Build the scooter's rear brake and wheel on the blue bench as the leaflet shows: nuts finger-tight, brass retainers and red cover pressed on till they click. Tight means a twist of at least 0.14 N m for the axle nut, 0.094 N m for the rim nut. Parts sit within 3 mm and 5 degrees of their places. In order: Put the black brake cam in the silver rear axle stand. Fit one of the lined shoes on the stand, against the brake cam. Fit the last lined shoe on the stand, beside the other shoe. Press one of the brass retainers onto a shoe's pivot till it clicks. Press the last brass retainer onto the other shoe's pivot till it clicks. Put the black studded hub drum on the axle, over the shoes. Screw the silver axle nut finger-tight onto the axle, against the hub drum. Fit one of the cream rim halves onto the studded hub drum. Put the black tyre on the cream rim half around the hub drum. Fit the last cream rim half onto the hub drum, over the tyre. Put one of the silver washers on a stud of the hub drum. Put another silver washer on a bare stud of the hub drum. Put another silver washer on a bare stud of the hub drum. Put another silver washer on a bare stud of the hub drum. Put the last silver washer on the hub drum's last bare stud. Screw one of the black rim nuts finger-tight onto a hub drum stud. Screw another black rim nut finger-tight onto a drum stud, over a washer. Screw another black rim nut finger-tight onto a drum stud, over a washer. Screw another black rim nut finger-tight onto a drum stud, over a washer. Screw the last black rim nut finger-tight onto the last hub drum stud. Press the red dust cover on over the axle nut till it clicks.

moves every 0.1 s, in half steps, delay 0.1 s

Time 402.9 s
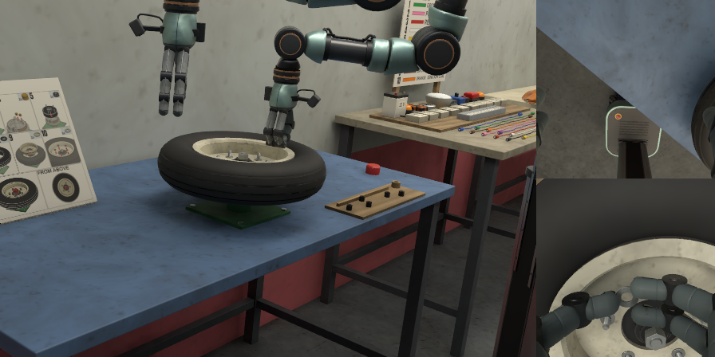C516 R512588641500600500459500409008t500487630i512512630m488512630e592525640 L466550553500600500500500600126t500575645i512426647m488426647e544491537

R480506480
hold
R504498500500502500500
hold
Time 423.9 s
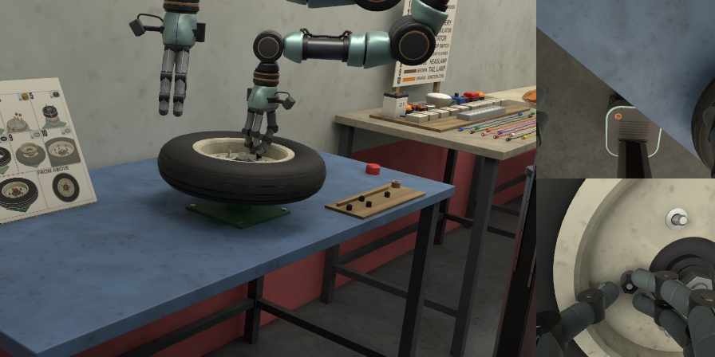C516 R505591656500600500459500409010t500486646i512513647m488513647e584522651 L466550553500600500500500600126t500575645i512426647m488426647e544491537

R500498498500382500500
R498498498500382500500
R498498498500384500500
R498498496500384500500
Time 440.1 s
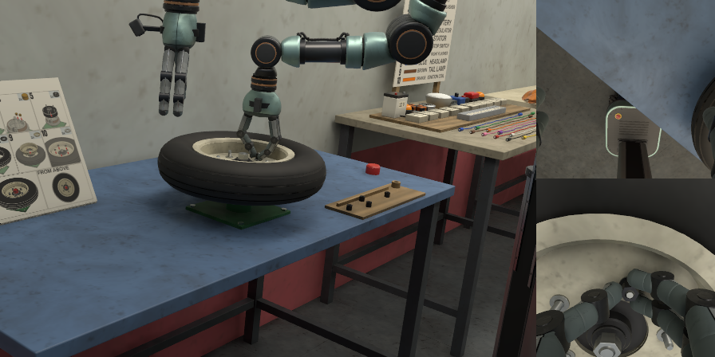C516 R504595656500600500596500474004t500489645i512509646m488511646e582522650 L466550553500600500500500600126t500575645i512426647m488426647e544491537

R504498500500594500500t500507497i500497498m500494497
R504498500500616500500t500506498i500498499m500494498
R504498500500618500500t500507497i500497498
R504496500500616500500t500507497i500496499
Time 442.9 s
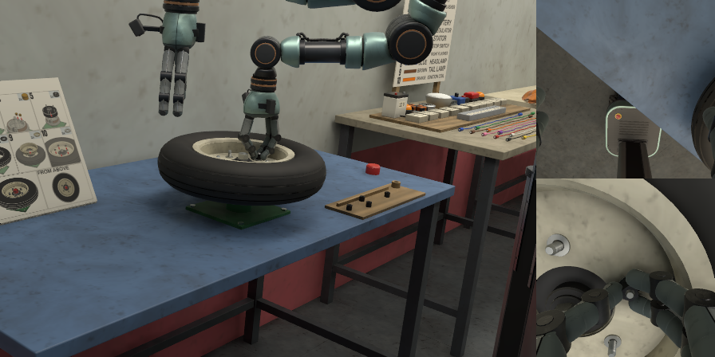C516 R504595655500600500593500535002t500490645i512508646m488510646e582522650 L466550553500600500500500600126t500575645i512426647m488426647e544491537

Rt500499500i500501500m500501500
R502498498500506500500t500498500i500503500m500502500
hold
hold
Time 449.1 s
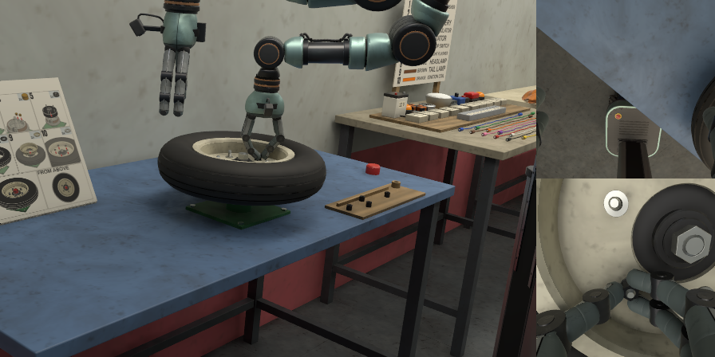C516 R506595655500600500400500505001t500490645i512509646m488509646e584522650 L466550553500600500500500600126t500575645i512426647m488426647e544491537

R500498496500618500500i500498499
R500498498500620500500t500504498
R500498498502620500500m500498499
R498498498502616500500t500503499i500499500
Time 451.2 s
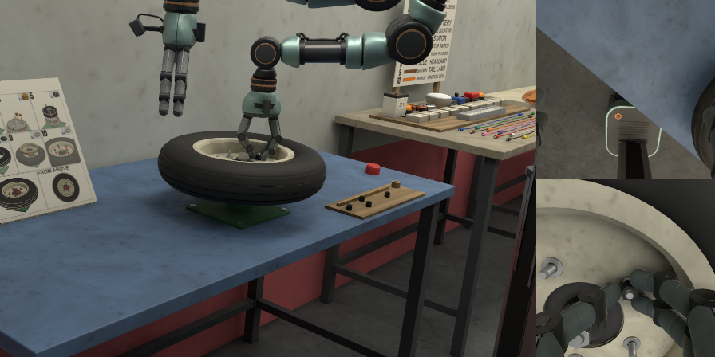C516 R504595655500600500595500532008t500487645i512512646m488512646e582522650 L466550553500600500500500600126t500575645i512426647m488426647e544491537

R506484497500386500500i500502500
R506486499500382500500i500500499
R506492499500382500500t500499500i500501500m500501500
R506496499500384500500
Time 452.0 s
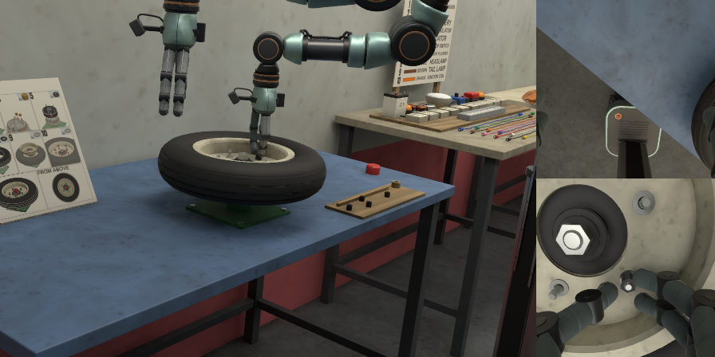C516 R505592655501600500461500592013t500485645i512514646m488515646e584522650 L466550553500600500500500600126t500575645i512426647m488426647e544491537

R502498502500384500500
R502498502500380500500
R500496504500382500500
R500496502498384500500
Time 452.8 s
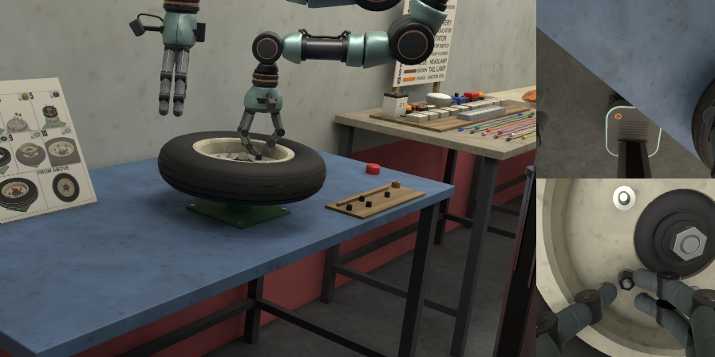C516 R504592657500600500412501452013t500484645i512514646m488515646e583522651 L466550553500600500500500600126t500575645i512426647m488426647e544491537

R496498496500384500500
R497498494500382500500
R499498492500382500500
R501498492500382500500
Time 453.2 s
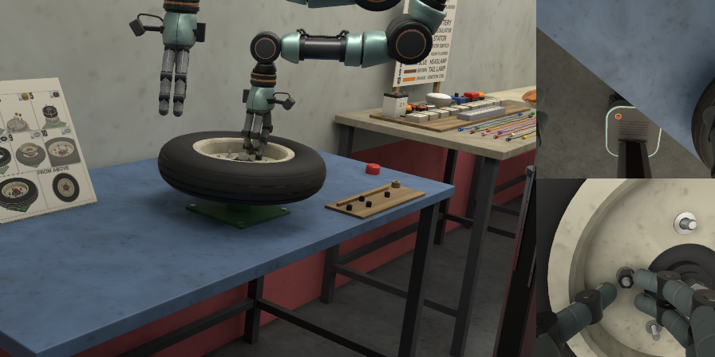C516 R503592656500600500476500403013t500484645i512514646m488515646e582521650 L466550553500600500500500600126t500575645i512426647m488426647e544491537

R501502492500380500500
R503506494500392500500
R502510496500436500500
R502510498500474500500
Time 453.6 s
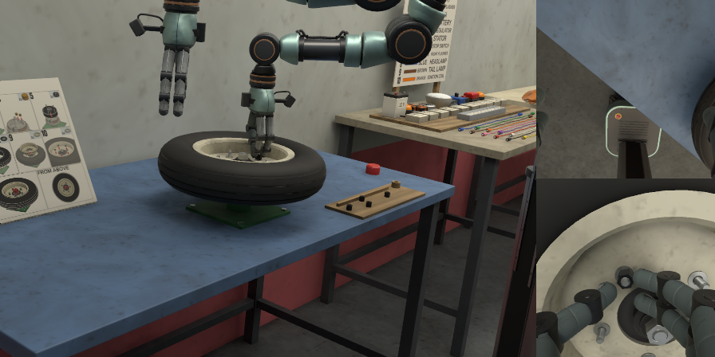C516 R503593655500600500551500414013t500484645i512514646m488515646e582521649 L466550553500600500500500600126t500575645i512426647m488426647e544491537

R502506498
hold
hold
hold
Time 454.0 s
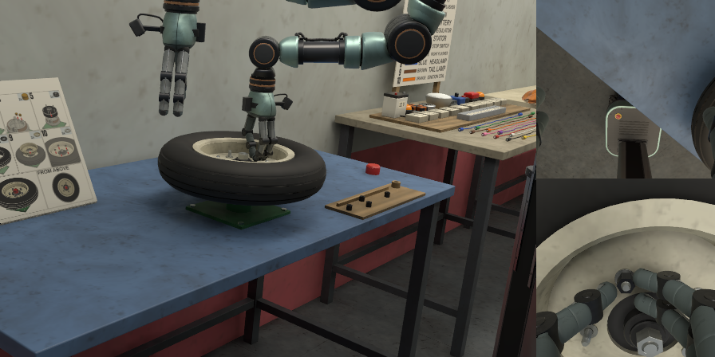C516 R503595655501600500555500417013t500484645i512514646m488515646e581521649 L466550553500600500500500600126t500575645i512426647m488426647e544491537

hold
R502496500500500502500t500503500i500497500m500496500
Rt500504500i500496500m500495500
hold
Rt500504500i500501500m500495500
Rt500499500m500495500
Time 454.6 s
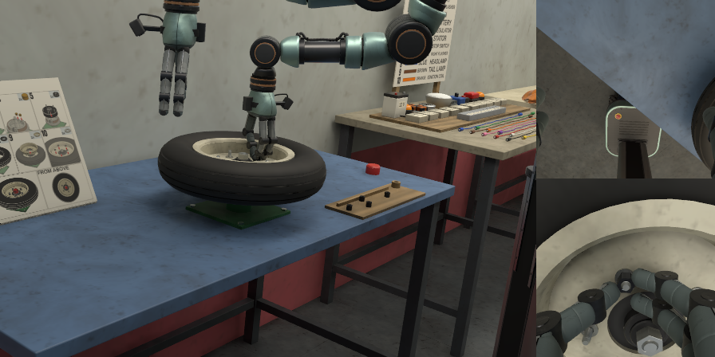C516 R503595655500600500555500417007t500487645i512513647m488510647e582522649 L466550553500600500500500600126t500575645i512426647m488426647e544491537

Rt500499500m500495500
Rt500503499i500497499m500498499
Rt500511496i500491497m500494497
Rt500518492i500486495m500490494
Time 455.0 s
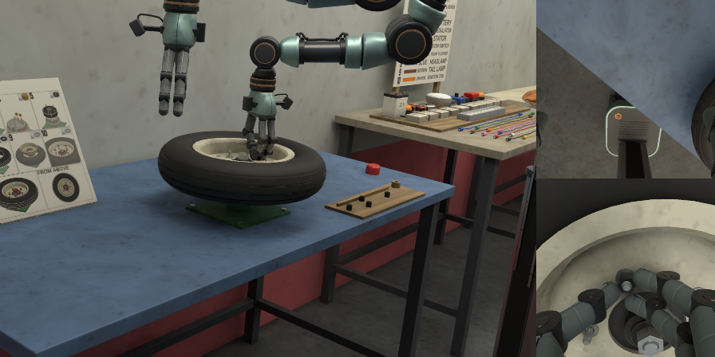C516 R503595655500600500555500417005t500488645i512514646m488506646e582522649 L466550553500600500500500600126t500575645i512426647m488426647e544491537

Rt500518491i500485494m500489494
R504496498500502500500i500484494
R504496498500518500500
R504496498500534500500i500483493
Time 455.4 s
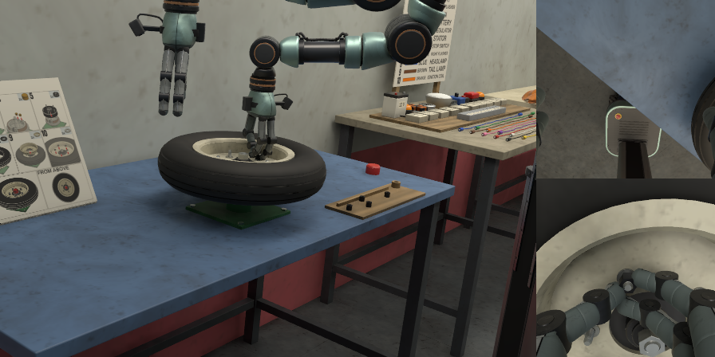C516 R503595655500600500554500416000t500491644i512513646m488499642e582522649 L466550554500600500500500600126t500575645i512426647m488426647e544492537

R502496498500540500500
R502496498500542500500
R502496500500542500500
R502496500500542500500
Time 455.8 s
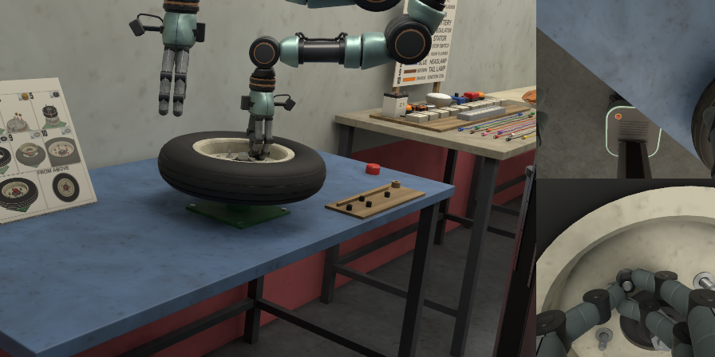C516 R503595655500600500528500404000t500491644i512513646m488499642e582521649 L466550554500600500500500600126t500575645i512426647m488426647e544492537

R502496500500544500500
R502496500500542502500
R502496500500542502500
R502496498500542500500
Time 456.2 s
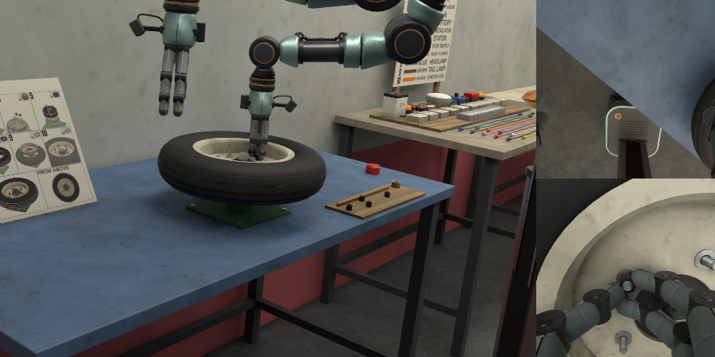C516 R503595656500600500499500400000t500491644i512513646m488499642e582521650 L466550553500600500500500600126t500575645i512426647m488426647e544492537

R502496498500542500500
R502496498500540500500
R502496498500526500500
hold
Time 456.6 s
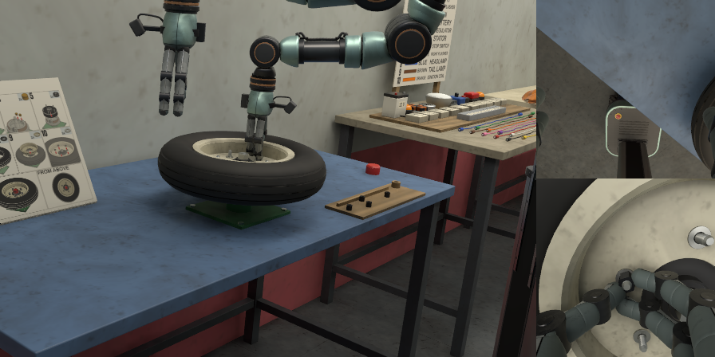C516 R503595656500600499471499404000t500491644i512513647m488499642e582521650 L466550554500600500500500600126t500575645i512426647m488426647e544491537

R504496498502502500500
hold
hold
hold
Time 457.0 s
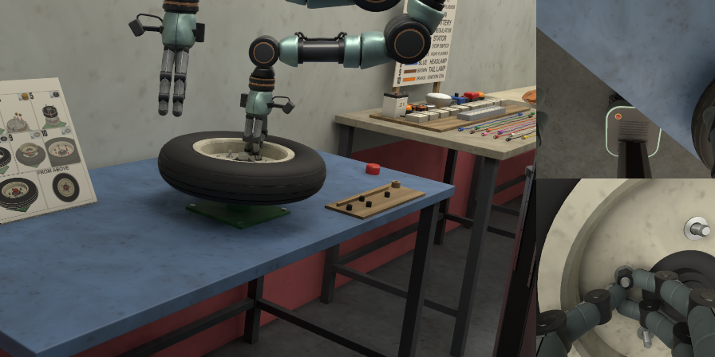C516 R502595656499600500469500405000t500492644i512513647m488499642e582521650 L466550553500600500500500600126t500575645i512426647m488426647e544492537

Rt500507497i500491497m500497499
R508498499500498500500t500499500i500499500m500499500
Rt500498500i500501500m500502500
R506498499t500498500i500503500m500503500
Rt500497500i500503500m500504500
R504498498500490500500
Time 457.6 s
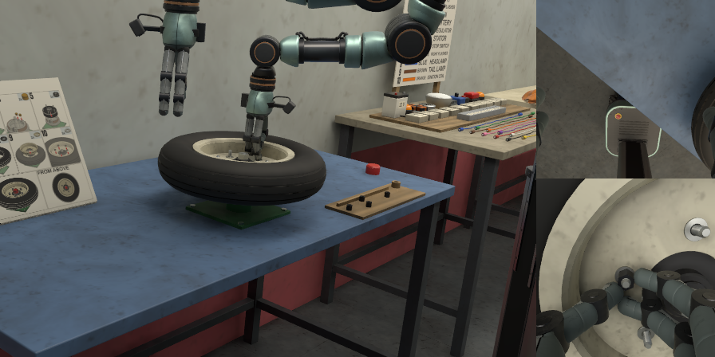C516 R503595656499600500469500405003t500489644i512516647m488501643e582521650 L466550553500600500500500600126t500575645i512426647m488426647e544492537

R505492494500454500500
R503486494500420500500t500499499i500499499
R503488494500434500500t500500499i500498499
Rt500499500m500505501
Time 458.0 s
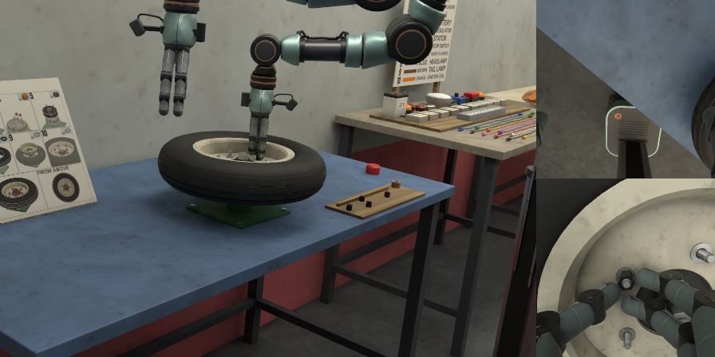C516 R503593656500600500508500400006t500487644i512516646m488503643e582521650 L466550553500600500500500600126t500575645i512426647m488426647e544491537

R502504498t500498501i500499500m500508502
R502510498500500500500m500509503
Rt500498501m500507502
R502500500m500505502
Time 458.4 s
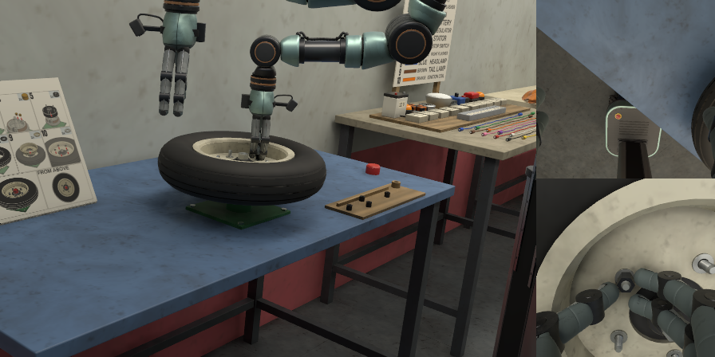C516 R503595655500600499510499401011t500485645i512515646m488512645e582521650 L466550553500600500500500600126t500575645i512426647m488426647e544491537

hold
Rm500502501
R502498498
R502498498502498500500
Rt500503500i500496500m500496500
Rt500504500i500495500
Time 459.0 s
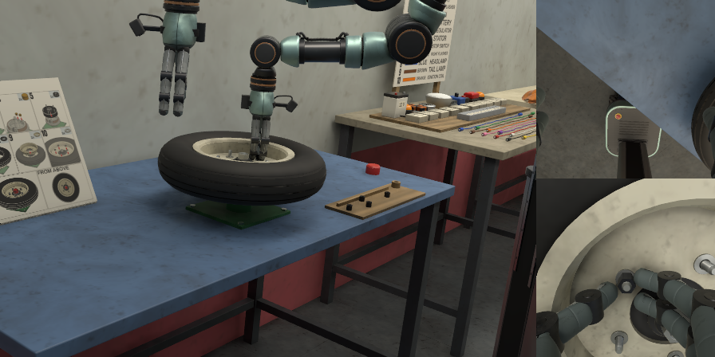C516 R503595655500600500511500401013t500485645i512515646m488514646e582522649 L466550553500600500500500600126t500575645i512426647m488426647e544491537

R502498498m500495500
Rt500504500i500501500m500495500
Rt500499500i500501499m500495500
Rm500495500
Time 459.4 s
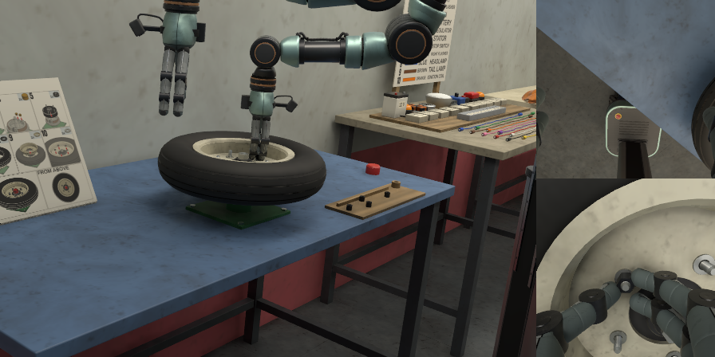C516 R503595655500600500511500401006t500488646i512513647m488509647e582522649 L466550553500600500500500600126t500575645i512426647m488426647e544491537

Rt500503499i500496499m500498499
Rt500511496i500491497m500494497
R502498498500502500500t500517492i500486495m500490494
R502498500500516500500t500518491i500485494m500490494
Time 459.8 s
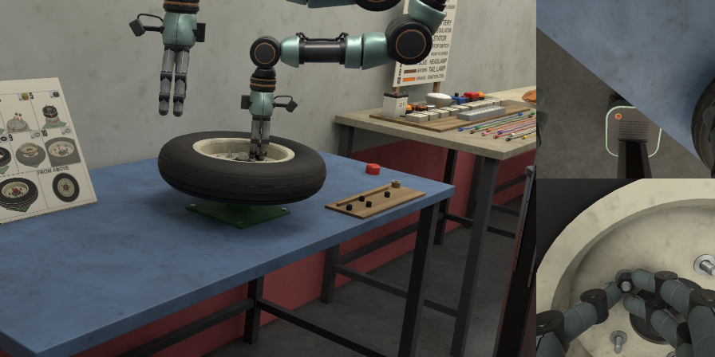C516 R503595656500600500511500401000t500490645i512513646m488502644e582521649 L466550553500600500500500600126t500575645i512426647m488426647e544491537

R502496500500530500500t500517491i500484493m500492496
R502496498500538500500t500517491i500483493m500494497
R502496498500540500500t500517491i500482492m500494497
R502496498500540500500t500519490i500481492m500493497
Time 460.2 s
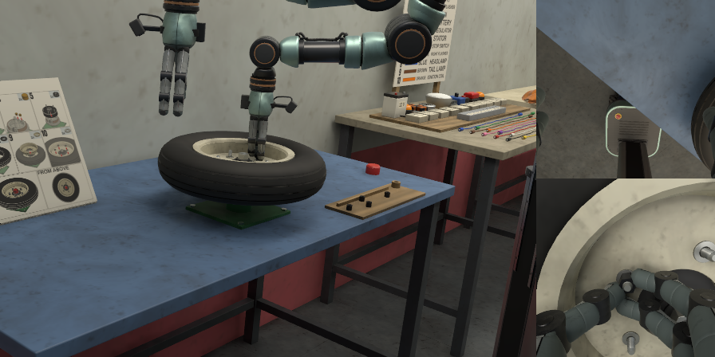C516 R503595656500600500487500401000t500491644i512512646m488499642e582521650 L466550554500600500500500600126t500575645i512426647m488426647e544491537

R502496498500536500500t500521489i500479491m500492496
R502496498502524500500
Ri500479490
hold
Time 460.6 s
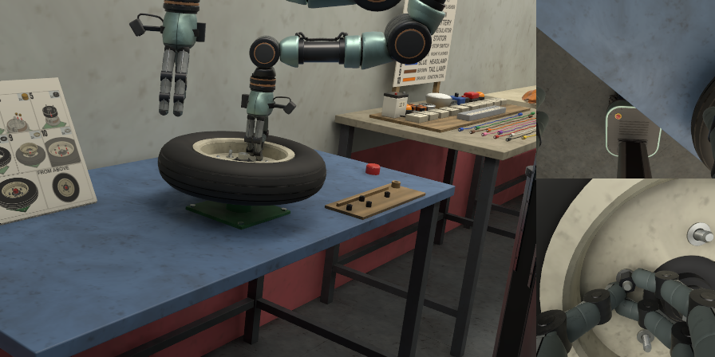C516 R503595656500600501470501405000t500492644i512513647m488498642e582521650 L466550554500600500500500600126t500575645i512426647m488426647e544491537

hold
Rt500525485i500474487m500489493
R502496498500502502500t500526484i500473486m500488493
R502496498500504502500i500472486m500487493
R502496498500506500500m500488493
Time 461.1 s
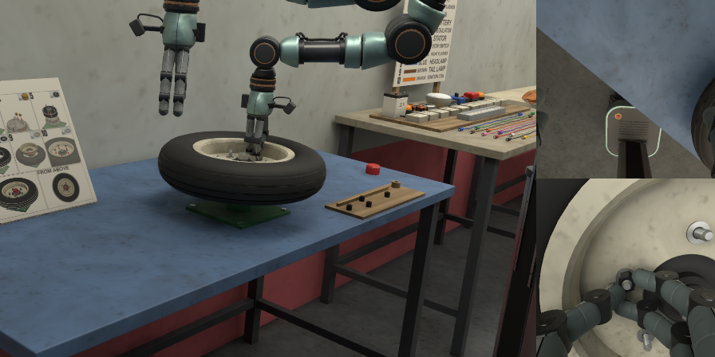C516 R503595656500600500469500405000t500492644i512513647m488496641e582521650 L466550554500600500500500600126t500575645i512426647m488426647e544491537

R502496498500506500500
R502496498500506500500
R502496498500506500500
R504496498502506500500
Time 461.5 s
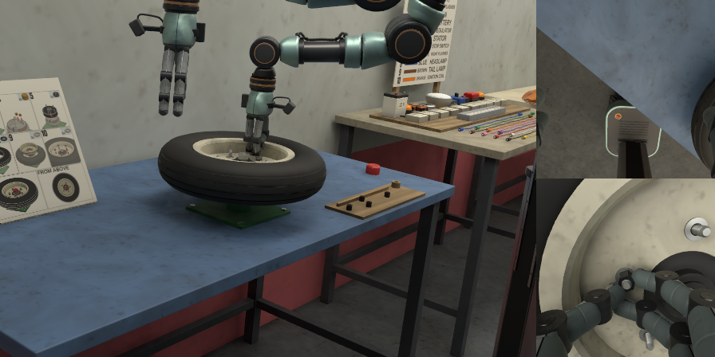C516 R503595656500600500465500406000t500492644i512513647m488496642e582521650 L466550553500600500500500600126t500575645i512426647m488426647e544491537

hold
R510498499500502498500t500525483
Rt500518488i500478488m500487492
Rt500516489i500480489m500486493
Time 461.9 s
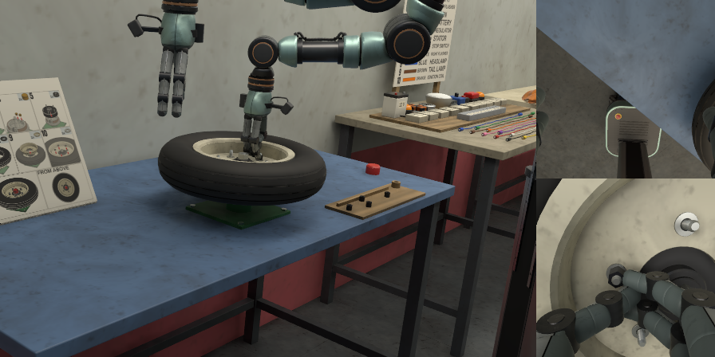C516 R502595654500600500463499407000t500504639i512505645m488497641e581521649 L465550553500600500500500600126t500575645i512426647m488426647e544492537

R504498502500500500500
R504498502
Rt500515489i500480489
Rt500516489m500486493
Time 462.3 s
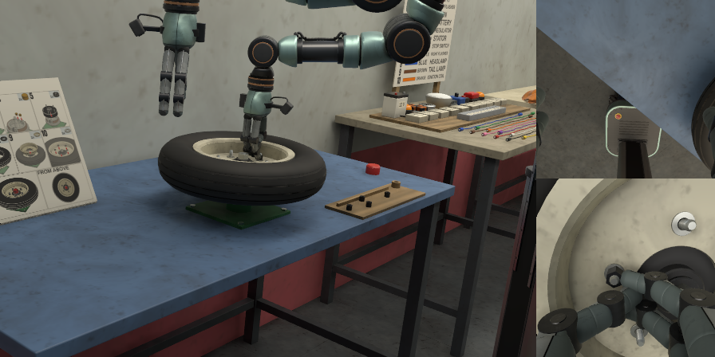C516 R502595654499600499462499407000t500504639i512504645m488496641e581521649 L466550553500600500500500600126t500575645i512426647m488426647e544492538

hold
R502498500500500500500
Ri500480489m500486492
Rt500516488
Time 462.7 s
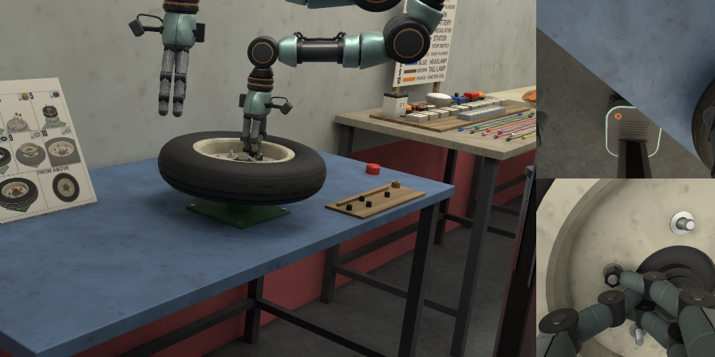C516 R501595654499600499462498407000t500504639i512503644m488495642e581521649 L466550553500600500500500600126t500575645i512426647m488426647e544492538

Rt500517488
R502498500500500500500
hold
Rm500486492
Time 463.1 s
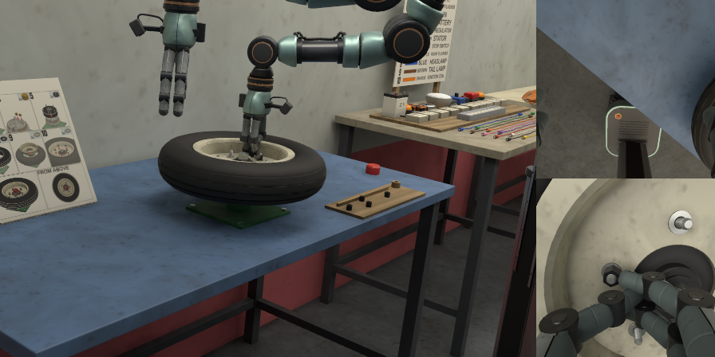C516 R501595654499600498462498408000t500505640i512502644m488495642e580521649 L466550553500600500500500600126t500575645i512426647m488426647e544491538

R504498500
hold
R509498507502500498500t500511492i500487492m500491495
R517498516504500498500t500496500i500499498m500505501
R517498516t500482506i500510502m500517505
Rt500480506i500510502m500520505
R511498507t500482506i500509501
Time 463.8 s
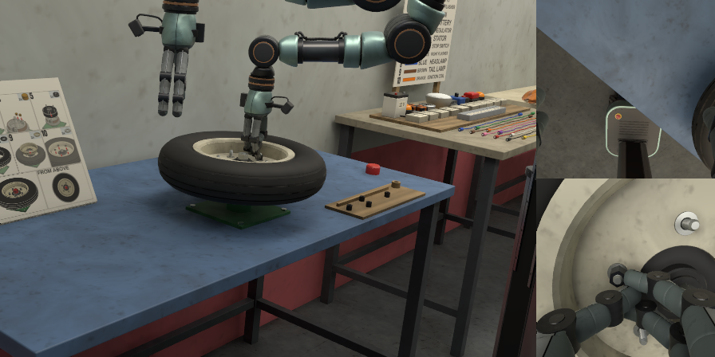C516 R502594655499600500462500408000t500501640i512510646m488498642e582521650 L465550553500600500500500600126t500575645i512426647m488426647e544492537

R512496503i500507501
R510488499i500502500
R508478497
R502464496i500498499
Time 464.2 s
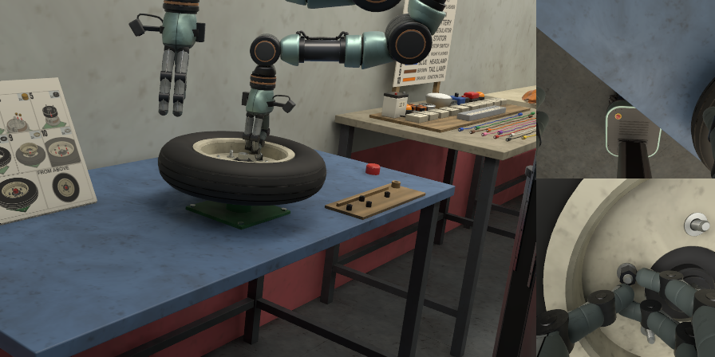C516 R503593656500600500462500408007t500489644i512517647m488509645e583522650 L466550554500600500500500600126t500575645i512426647m488426647e544492538

R500460498i500498500
R500470498
hold
hold
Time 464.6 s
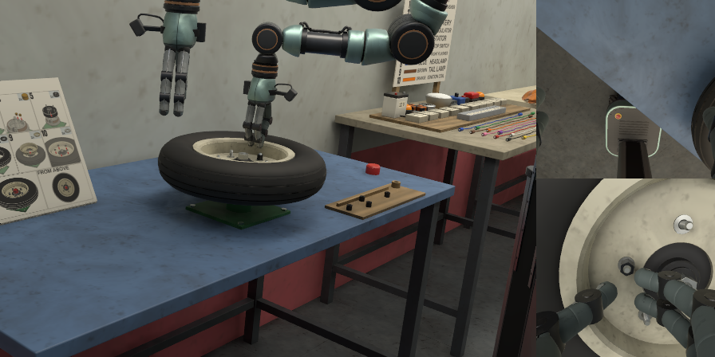C516 R503587656500600500462500408014t500484646i512515647m488515646e583522651 L466550553500600500500500600126t500575645i512426647m488426647e544491537

hold
R510498497t500501500i500499500m500499500
R518496496
R516498496
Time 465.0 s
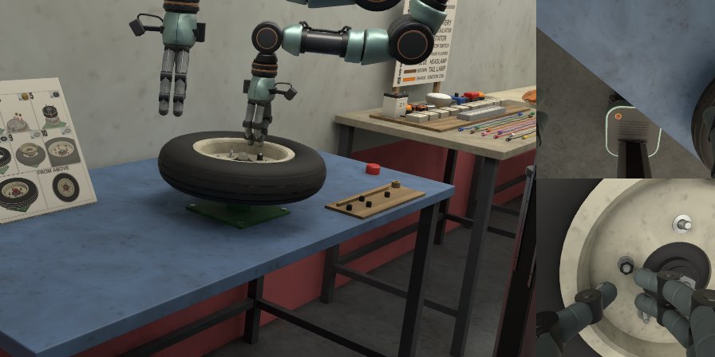C516 R504587656500600500462500408013t500484646i512515647m488515646e585522651 L466550553500600500500500600126t500575645i512426647m488426647e544491537

hold
hold
hold
R502508498
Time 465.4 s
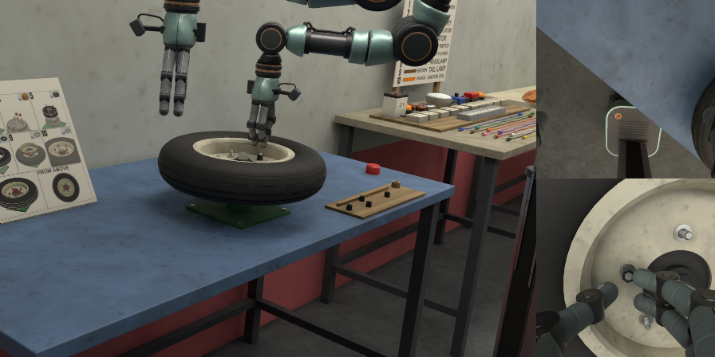C516 R505587656500600500462500408012t500485646i512514647m488514646e585522651 L466550553500600500500500600126t500575645i512426647m488426647e544491537

R502518498
R504524498
R502522498
R502512498
